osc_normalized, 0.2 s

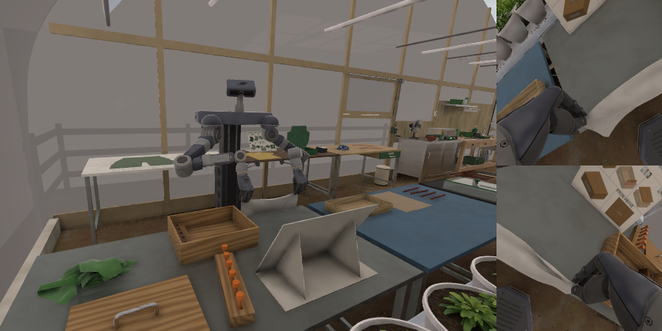R 387 -118 102, -23 0 -97, 97 -1 -23, 0, tips 15 36 125, 22 50 126, 4 50 125, -13 47 121, -28 49 109. L 391 218 102, -23 0 -97, -97 1 23, 0, tips 16 -41 125, 22 -52 126, 5 -50 125, -12 -47 122, -27 -49 109. Base. Camera 1497 -720 589, -86 47 -23, 47 88 3

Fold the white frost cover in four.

[0.238, -0.006, -0.022, -0.002, -0.023, 0.000, 1.00, 0.000, 0.000, 0.000, 0.000, 0.000, 0.000, 0.000, 0.000, 0.000, 0.000, 0.000, 0.000, 0.000, 0.000, 0.000, 0.239, -0.007, -0.021, 0.001, -0.031, 0.000, 0.99, 0.000, 0.000, 0.000, 0.000, 0.000, 0.000, 0.000, 0.000, 0.000, 0.000, 0.000, 0.000, 0.000, 0.000, 0.000, 0.000, 0.000, 0.000]
